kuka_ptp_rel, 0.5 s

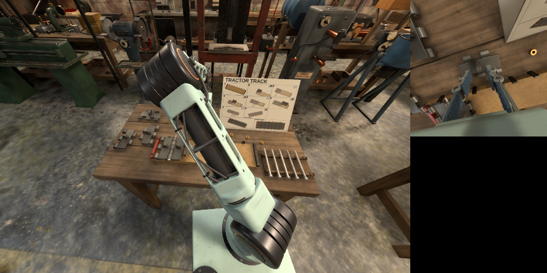R joints -44 48 -50 90 40 62 -5, 562 102 85, -1 0 -100, -20 -98 0, 40. Torso joints 359. Base. Camera -4 129 641, 64 -5 -77, -8 -100 0

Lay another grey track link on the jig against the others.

PTP_REL {A1 1.37, A2 2.26, A3 2.57, A4 1.28, A5 1.65, A6 -3.72, A7 -1.73}
